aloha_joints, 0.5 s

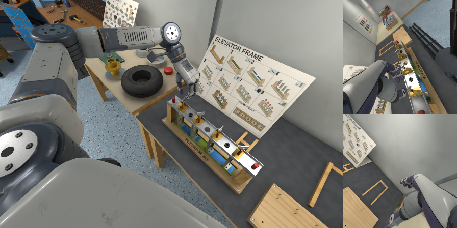R joints 114 89 -64 107 -86 102 -161, 391 -469 557, 0 0 -100, 100 0 0, 96, tips 15 -12 123, 21 106 124, 4 106 125, -13 107 122, -28 104 102. L joints 90 58 -96 90 125 -71 -73, 516 246 265, 0 0 -100, 14 99 0, 20, tips 15 -30 124, 24 -64 125, 6 -64 125, -10 -40 66, -21 -39 60. Torso joints 857. Base. Camera 111 43 701, 51 34 -79, 56 -83 0
[1.566, 1.007, -1.673, 1.579, 2.186, -1.233, -1.281, 0.20, 0.015, -0.030, 0.124, 0.024, -0.064, 0.125, 0.006, -0.064, 0.125, -0.010, -0.040, 0.066, -0.021, -0.039, 0.060, 1.987, 1.557, -1.118, 1.874, -1.506, 1.785, -2.818, 1.00, 0.015, -0.012, 0.123, 0.021, 0.106, 0.124, 0.004, 0.106, 0.125, -0.013, 0.107, 0.122, -0.028, 0.104, 0.102, 0.857, 0.000, 0.000, 0.000]

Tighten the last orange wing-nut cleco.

[1.500, 1.034, -1.687, 1.601, 2.131, -1.103, -1.214, 0.20, 0.015, -0.029, 0.124, 0.024, -0.064, 0.125, 0.006, -0.064, 0.125, -0.010, -0.040, 0.066, -0.021, -0.038, 0.060, 1.987, 1.557, -1.118, 1.874, -1.507, 1.785, -2.818, 1.00, 0.015, -0.012, 0.123, 0.021, 0.106, 0.124, 0.004, 0.106, 0.125, -0.013, 0.107, 0.122, -0.028, 0.104, 0.102, 0.857, 0.000, 0.000, 0.000]
